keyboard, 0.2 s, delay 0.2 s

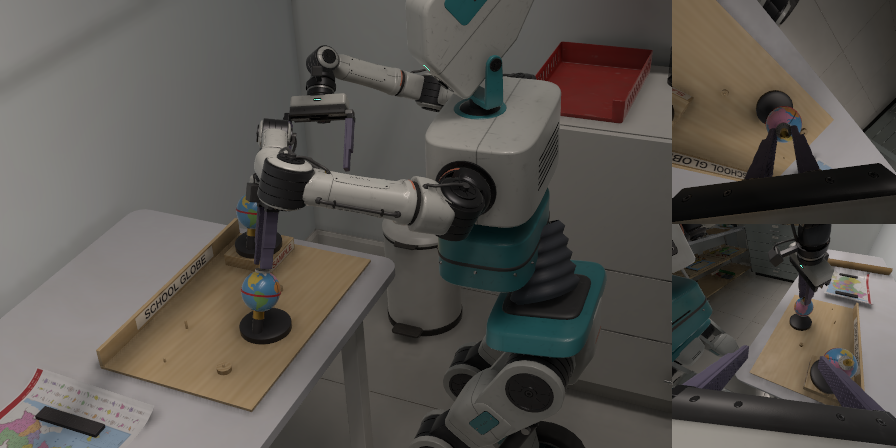R -129 1044 1965, -10 65 -75, -98 7 19, 128. L -238 1106 1690, -17 92 -36, 41 -27 -87, 27. Base. Camera 2018, -4 52 85, 100 8 0

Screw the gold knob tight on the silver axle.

L> i4 q24 j9
